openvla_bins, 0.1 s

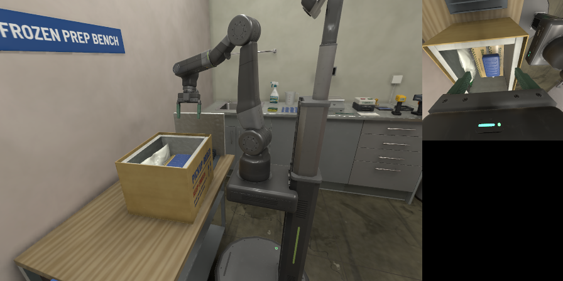R -120 -127 1029, -4 100 5, 97 5 -25, 100. Base. Camera 650, -5 -92 -38

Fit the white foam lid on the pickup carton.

128 128 128 128 128 128 232 129 105 128
